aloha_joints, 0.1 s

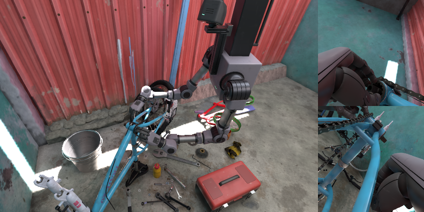R joints 25 -5 67 -128 63 103, 597 15 446, 26 34 -90, 38 82 42, 0, tips 14 39 123, 21 49 125, 5 49 124, -11 41 60, -27 38 55. L joints -4 -3 88 -11 37 46, 545 212 543, 89 -45 0, -24 -47 -85, 21, tips 15 -29 124, 22 -64 125, 5 -65 125, -11 -40 66, -27 -37 60. Torso joints 102. Base. Camera 444 940 1335, -2 -77 -64, -100 1 1
[-0.067, -0.059, 1.536, -0.188, 0.646, 0.807, 0.22, 0.015, -0.029, 0.124, 0.022, -0.064, 0.125, 0.005, -0.065, 0.125, -0.011, -0.040, 0.066, -0.027, -0.037, 0.060, 0.435, -0.093, 1.171, -2.232, 1.101, 1.793, 0.00, 0.014, 0.039, 0.123, 0.021, 0.049, 0.125, 0.005, 0.049, 0.124, -0.011, 0.041, 0.060, -0.027, 0.038, 0.055, 0.102, 0.000, 0.000, 0.000]

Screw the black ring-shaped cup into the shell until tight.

[-0.043, -0.068, 1.515, -0.196, 0.644, 0.800, 0.22, 0.015, -0.029, 0.124, 0.022, -0.065, 0.126, 0.005, -0.065, 0.125, -0.011, -0.040, 0.066, -0.027, -0.038, 0.060, 0.438, -0.092, 1.166, -2.230, 1.100, 1.789, 0.01, 0.014, 0.043, 0.122, 0.021, 0.052, 0.125, 0.005, 0.048, 0.124, -0.011, 0.041, 0.060, -0.027, 0.038, 0.055, 0.102, 0.000, 0.000, 0.000]
